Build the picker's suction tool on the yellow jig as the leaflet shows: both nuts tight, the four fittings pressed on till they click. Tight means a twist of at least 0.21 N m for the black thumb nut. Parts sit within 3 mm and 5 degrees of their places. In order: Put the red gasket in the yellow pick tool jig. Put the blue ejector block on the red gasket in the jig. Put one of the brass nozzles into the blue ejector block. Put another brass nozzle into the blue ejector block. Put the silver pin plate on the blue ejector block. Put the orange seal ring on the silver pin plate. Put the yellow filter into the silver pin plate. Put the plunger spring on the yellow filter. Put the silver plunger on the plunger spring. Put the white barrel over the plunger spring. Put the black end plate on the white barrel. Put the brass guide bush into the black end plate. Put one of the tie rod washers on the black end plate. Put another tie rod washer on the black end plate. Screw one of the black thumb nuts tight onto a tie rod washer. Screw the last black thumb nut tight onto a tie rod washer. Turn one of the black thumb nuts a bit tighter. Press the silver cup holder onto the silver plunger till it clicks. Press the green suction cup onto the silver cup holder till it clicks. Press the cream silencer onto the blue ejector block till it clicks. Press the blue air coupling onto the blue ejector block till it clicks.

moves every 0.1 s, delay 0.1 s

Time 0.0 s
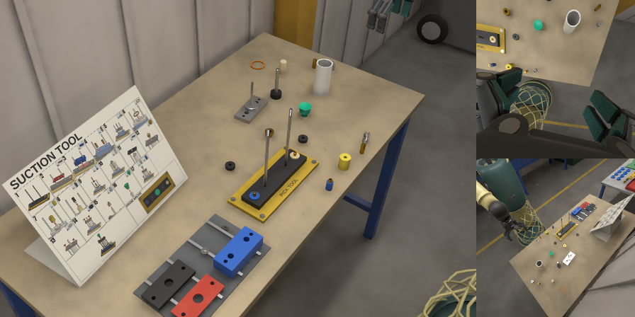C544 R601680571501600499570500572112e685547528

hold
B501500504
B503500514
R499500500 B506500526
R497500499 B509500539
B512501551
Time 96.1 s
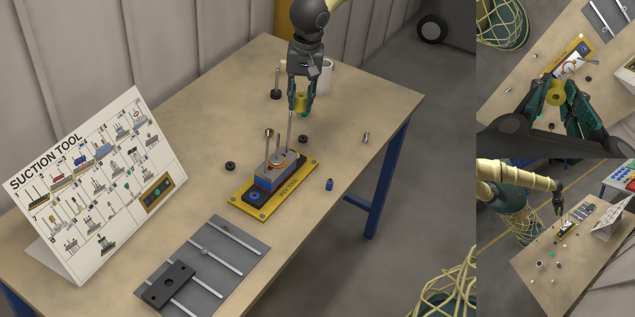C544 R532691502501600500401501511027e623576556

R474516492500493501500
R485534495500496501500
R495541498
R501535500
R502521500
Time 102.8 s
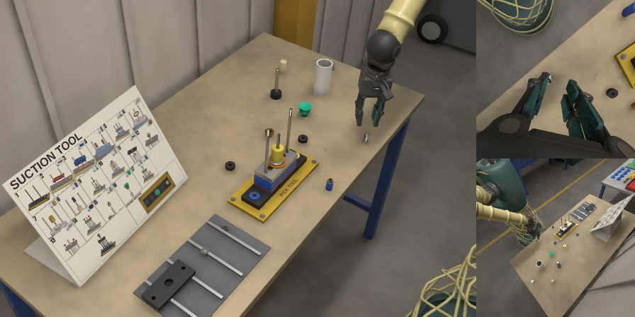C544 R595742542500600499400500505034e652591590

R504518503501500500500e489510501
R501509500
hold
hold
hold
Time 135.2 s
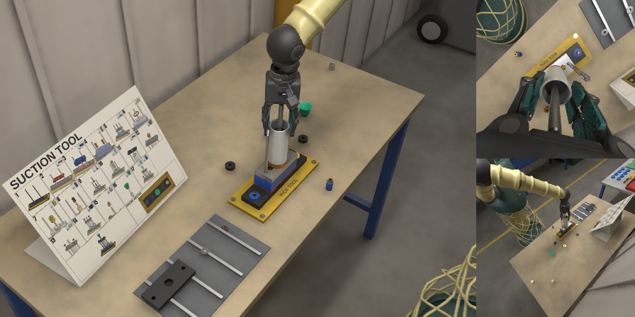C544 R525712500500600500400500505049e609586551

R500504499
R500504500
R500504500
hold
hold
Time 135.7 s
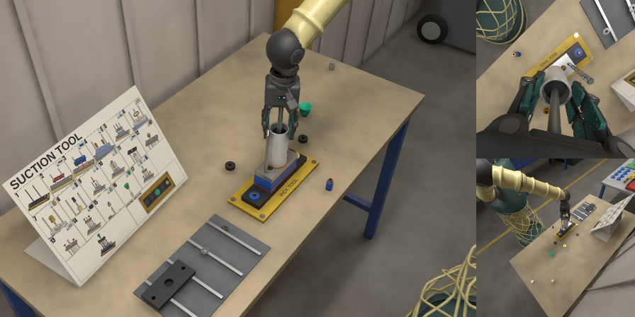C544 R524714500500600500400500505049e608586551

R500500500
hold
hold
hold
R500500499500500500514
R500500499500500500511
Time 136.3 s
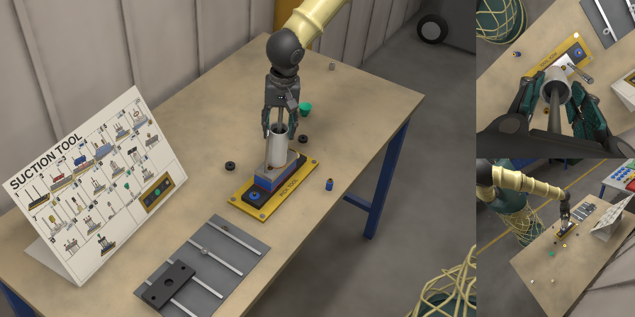C544 R524714500500600500400500505049e608587551

hold
hold
hold
hold
R500489500
R501476500
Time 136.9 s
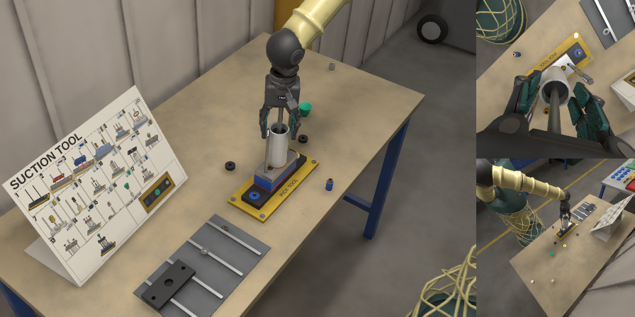C544 R524714500500600499400500505060e609586551

R501462499
R501453499
R500452499e518483503
R500456499e516487503
R499468500
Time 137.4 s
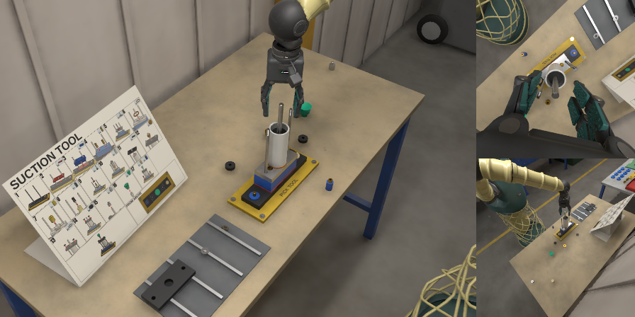C544 R525692500500600500400500505060e618576552

R499480500
R500491499
R500498499
R500500500
hold
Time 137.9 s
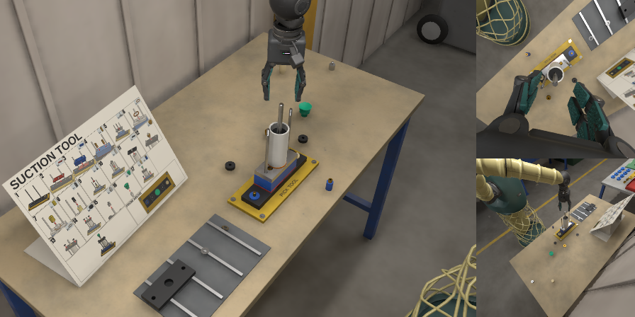C544 R524684500500600500400500505060e620575552

B501500501
B505500510
B514500526
R497502498 B523501541
R495503497 B529501548
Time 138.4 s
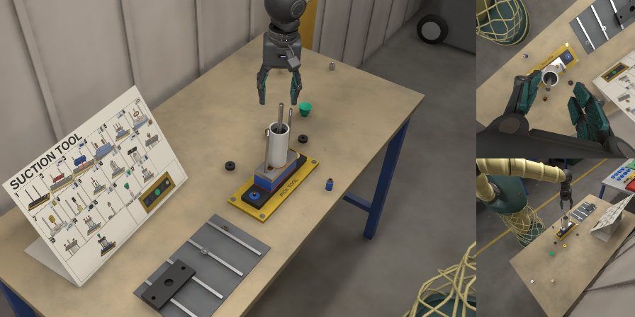C544 R517683489500600499400500498060e604575546

B531501549
B529501547
B524500540
B516500524
B507499510
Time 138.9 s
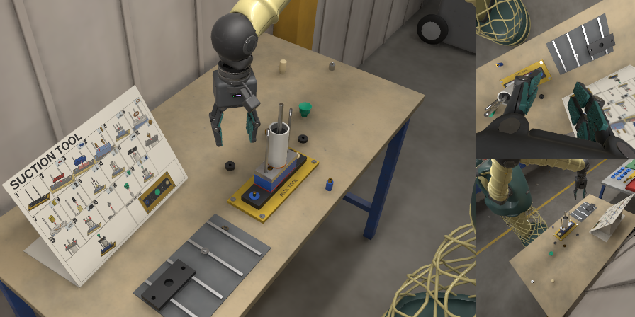C544 R493685458501600500402501479060e572575532

R504497503
hold
hold
hold
hold
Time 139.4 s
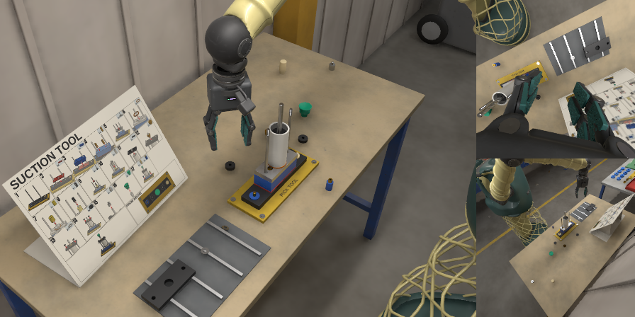C544 R493684458500600500402500479060e572575533

R501499500
hold
hold
hold
R496507495500503500505 B500500500
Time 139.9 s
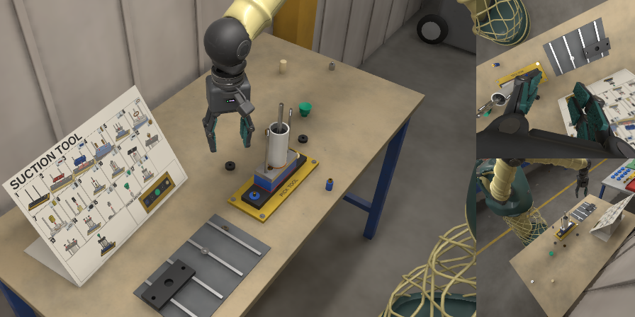C544 R493684457500600500402500479060e572575532

R491517488500507500500
R485528480500511500500
R481535475500514500497
R480537474500515500500
R479537475500516501500e475520465
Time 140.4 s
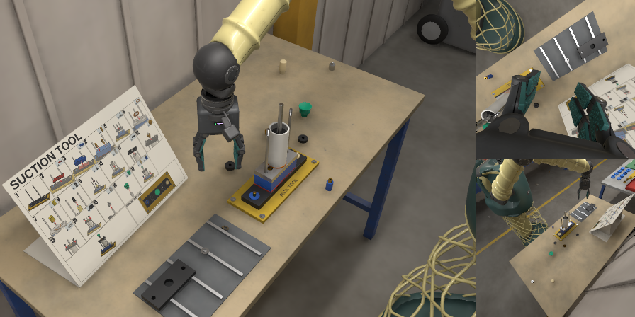C544 R486697448501600500400501497062e561581517

R479538474500516501500e476523466
R480538473500516501500e478524465
R480539473500516501500
R479538474500516501500
R479538474500515501500
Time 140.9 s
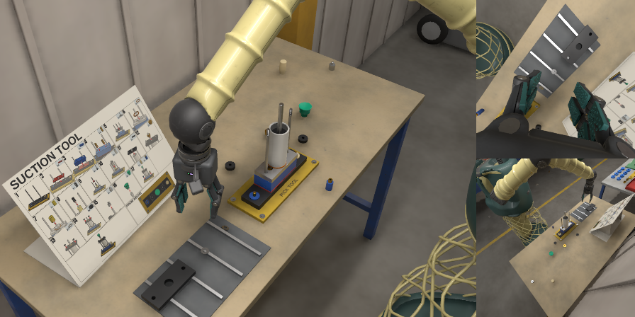C544 R475718434501600500404501527062e549595498

R479538474500515501500
R479538473500516501500
R480537474500516501500
R483536477499513501500e488535474
R486534482499511502500e489533480
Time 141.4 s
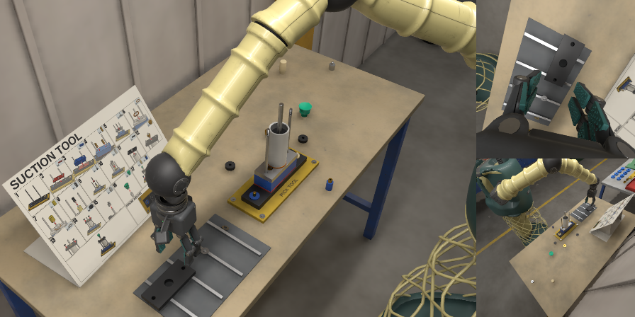C544 R464739420502600500415501553062e540615480

R490526489500507502500
R495517494500503501500
R499508498
hold
hold
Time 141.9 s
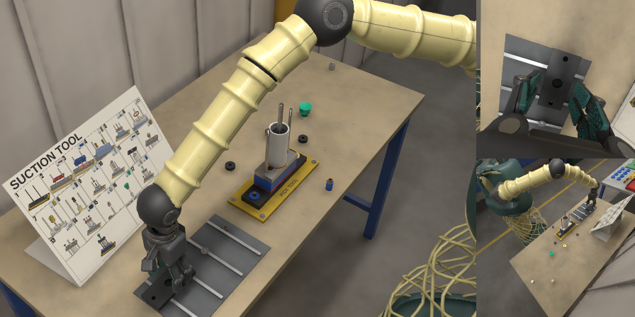C544 R460750416501600500420500561062e538622476

hold
hold
hold
hold
R500508500500501500500
R499516500
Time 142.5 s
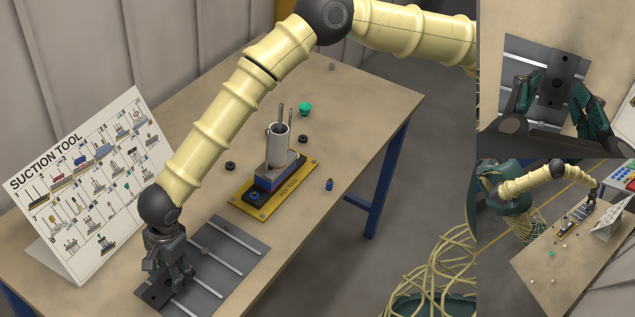C544 R460751416500600500421500561062e538623476

R499519500
R500515501
R500507500
hold
R501500500
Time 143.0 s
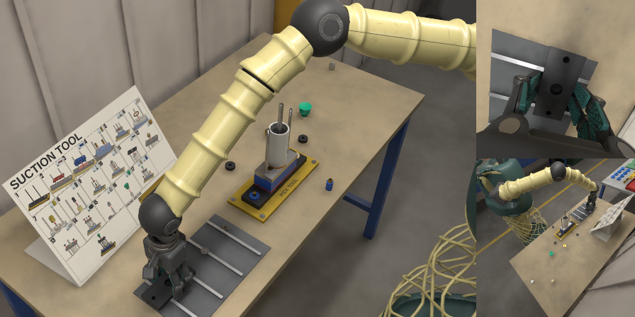C544 R460757416500600500421500561062e537627475

hold
R500500500500500500460
R500500500500500500460
R500500500500500500460
R500500500500500500490
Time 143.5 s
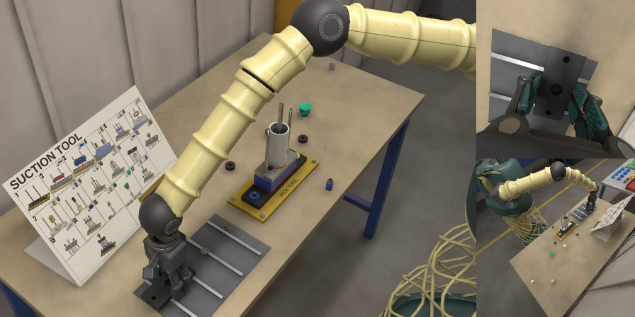C544 R460757416500600500421500561056e537627475

R500500500500500500490
R500500500500500500490
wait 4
R502488502
R505476506
R513467517
R522465528
R526464534e515455532
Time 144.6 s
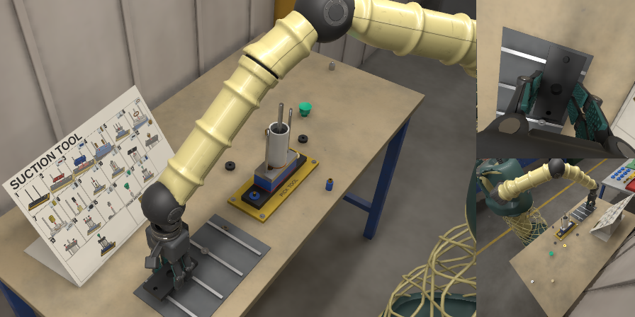C544 R464747421500600500421500561056e541613481

R527466535e517458533
R527467534e519460532
R527467535e521461531
R528467535e523463531
R528467535e524465532
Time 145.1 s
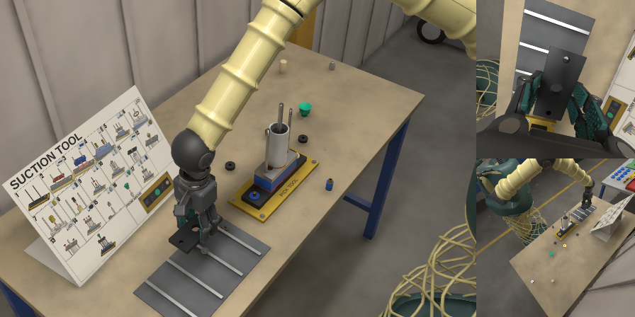C544 R478729440499600500421500561056e552590499

R527467535e526466532
R527467535e528468531
R528467535e530470532
R528466535e532472533
R527467535e533474532
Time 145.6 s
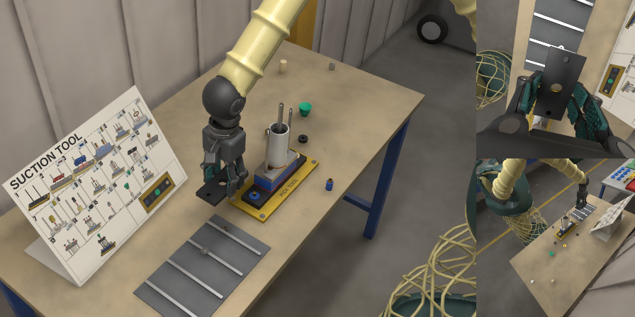C544 R494711459499600500421500561056e568572516

R527467535e535476532
R527467535e537478533
R528466536e539479533
R528467536e540481532
R527469535e541484532
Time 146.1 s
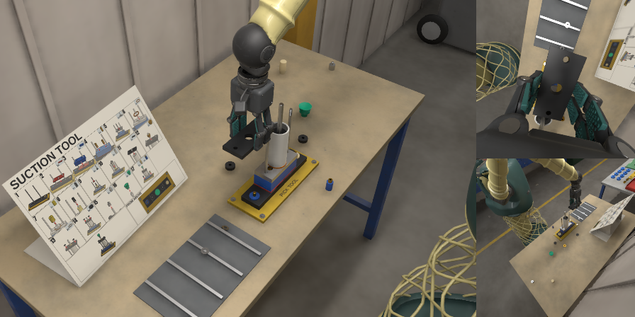C544 R508693478499600499421500561056e590560534

R527477535e538489530
R525487532e531493526
R516501522e516498515
R507511510e501502504
R501510502e496502499
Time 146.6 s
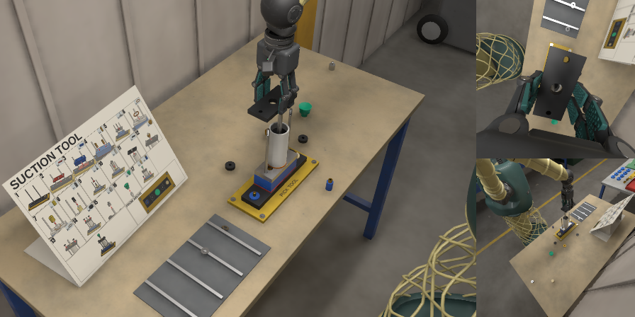C544 R520686494500600499421500561056e602557545

Re498501499
hold
hold
R500500500
hold
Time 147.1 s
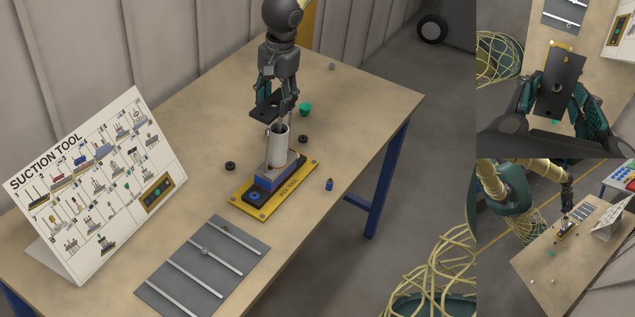C544 R520688494500600500421500561056e602557545

hold
hold
hold
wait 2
R506501507
R511503514
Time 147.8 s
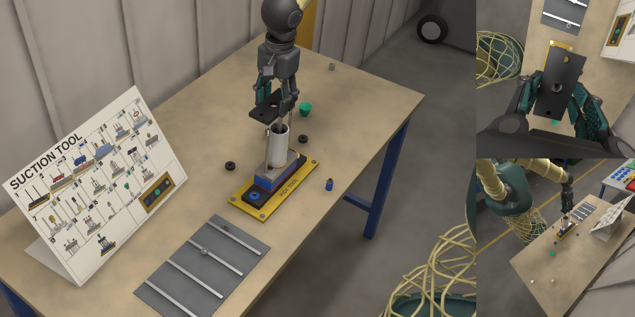C544 R521689495500600500421500561056e602557546

R512506516
R511510514
R506517507
R502525502501500499500
R501532500
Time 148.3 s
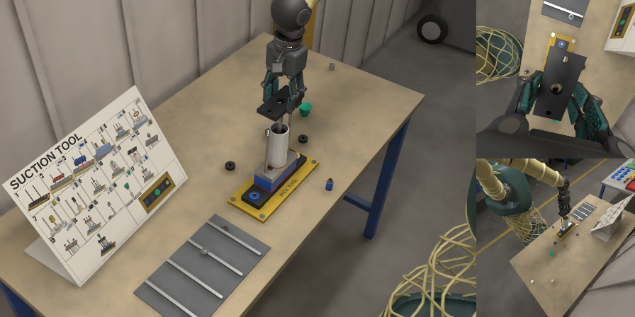C544 R525692500500600501421499561056e604558548

R499532501
R499513501e492505501
R502499499e499501503
hold
hold
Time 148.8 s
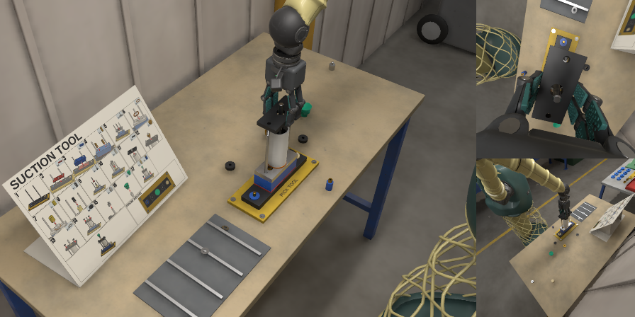C544 R526701501500600500421500561055e599560547

hold
hold
R501500499
R500503499
R499505500
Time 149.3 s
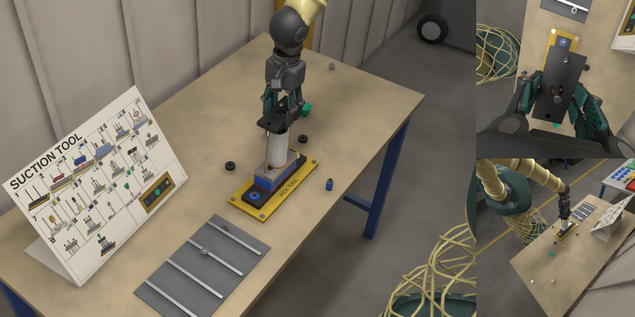C544 R525702500500600500421500561055e599560547

R500505500
R501505500
R501505500
R500504500
R500504500
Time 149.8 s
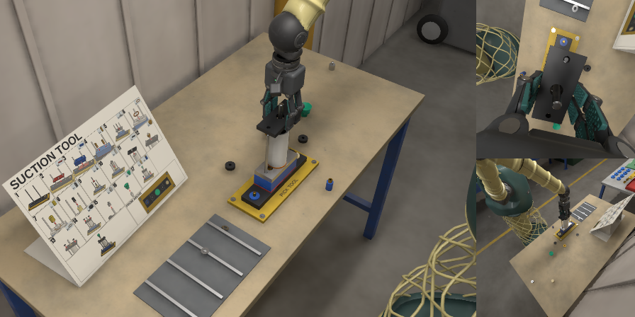C544 R525705501501600500421500561055e597561547

R500505499
R500505499
R500504500
R500504500
R500505500
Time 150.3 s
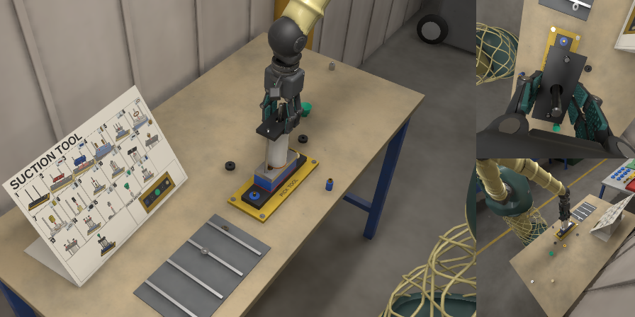C544 R525707501500600500421500561055e595562546

R500505499
R500505499
R500504500
R500503500
hold
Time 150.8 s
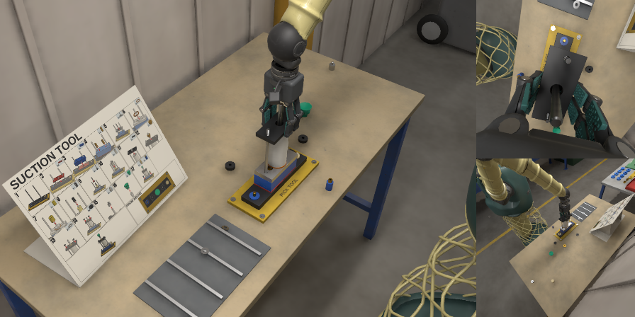C544 R525710501501600500421500561055e593563545

hold
hold
R501499499500500500515
R500500499500500500508
R500500500
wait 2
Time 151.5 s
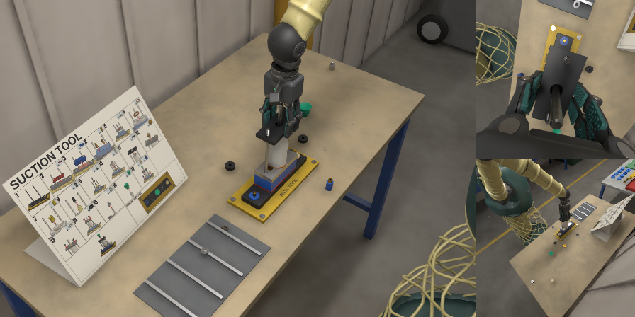C544 R525710501501600500421500561062e593563545

hold
hold
hold
R500488499
R500474499
R501459499e527489512
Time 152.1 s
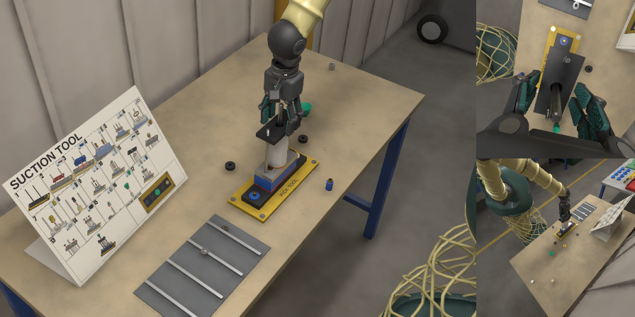C544 R525705501500600500421500561064e596561546

R501452502500499500500e532489515
R500457511500496500500e531493519
R499469521500492500479e525501525
R499493533500487499500e515513533
R498515543500483499500e506523537
